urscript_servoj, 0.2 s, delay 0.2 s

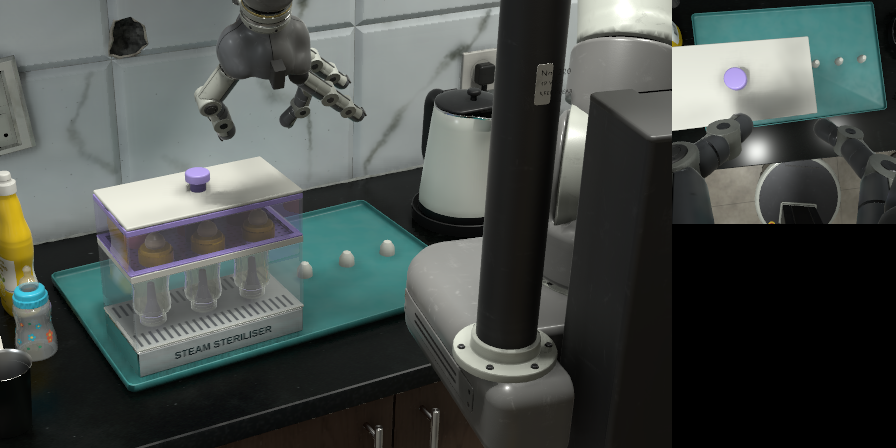R joints 31 35 84 121 127 -70 14, 523 248 353, 45 -3 -89, 7 -100 7, 60, tips 0 -43 176, 30 124 157, 0 40 178, -30 124 157. Torso joints 883. Base. Camera -810 524 874, 86 -25 -44, -27 -96 1
servoj([0.5369, 0.6182, 1.4604, 2.1175, 2.2245, -1.2135, 0.2404])
rq_move(155)
set_thumb([0.000, -0.043, 0.176])
set_index([0.030, 0.124, 0.157])
set_middle([0.000, 0.040, 0.178])
set_ring([-0.030, 0.124, 0.157])
set_torso([0.883])
set_base([0.000, 0.000, 0.0000])

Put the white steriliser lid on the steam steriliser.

servoj([0.5443, 0.6156, 1.4660, 2.1171, 2.2373, -1.2191, 0.2329])
set_ring([-0.030, 0.125, 0.157])
set_base([0.000, 0.000, 0.0001])
